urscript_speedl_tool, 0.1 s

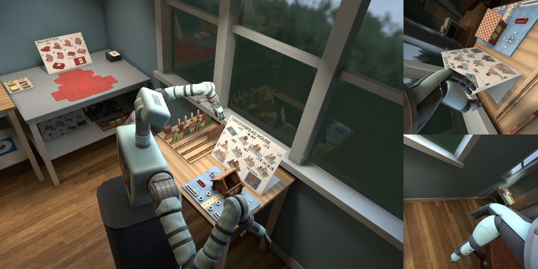R 261 1019 599, 0 100 0, 94 0 -35, 81, tips 13 -10 103, 18 89 104, 3 90 105. L 161 1042 1430, 16 95 25, -66 -9 74, 21, tips 12 -22 105, 18 -56 105, 4 -56 105. Base. Camera 1297, 3 64 77, 100 -5 0

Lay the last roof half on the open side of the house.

speedl(in_tool([0.000, 0.000, 0.000, 0.00, 0.00, 0.00]), a=5) # right
rq_move(0) # right
set_thumb([0.000, 0.000, 0.000]) # right
set_index([0.000, 0.000, 0.000]) # right
set_middle([0.000, 0.000, 0.000]) # right
speedl(in_tool([-0.047, 0.148, 0.169, 0.23, -0.13, -0.04]), a=5) # left
rq_move(187) # left
set_thumb([0.000, 0.000, 0.000]) # left
set_index([0.000, 0.000, 0.000]) # left
set_middle([0.000, 0.000, 0.000]) # left
set_base([0.000, 0.000, 0.00])
